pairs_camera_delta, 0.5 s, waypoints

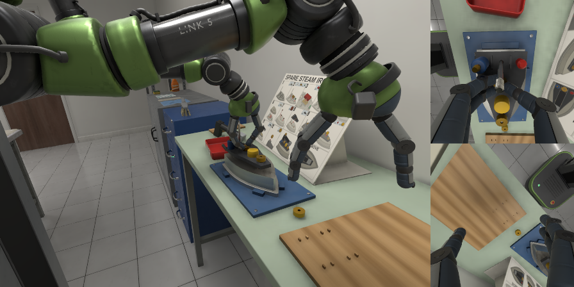R 190 43 334, 8 93 35, -94 -5 34, 126, tips 0 -73 145, 12 71 147, -12 72 147. L 92 -1 689, 9 93 35, 97 -16 20, 7, tips 0 10 141, 12 -13 145, -12 -15 146. Base. Camera 344, -8 -93 -35

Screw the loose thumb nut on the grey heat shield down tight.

R: position x=+0 y=+0 z=+0 rotation rx=+0.0 ry=+0.0 rz=+0.1 thumb thumb_x=+0 thumb_y=+0 thumb_z=+0 index index_x=+0 index_y=+0 index_z=+0 middle middle_x=+0 middle_y=+0 middle_z=+0 | L: position x=+0 y=+1 z=+1 rotation rx=-0.6 ry=-6.5 rz=-2.2 grip=-7 thumb thumb_x=+0 thumb_y=-25 thumb_z=-16 index index_x=+0 index_y=+24 index_z=-13 middle middle_x=+0 middle_y=+27 middle_z=-14 | base forward=+0 left=+0 turn_left=+0.0
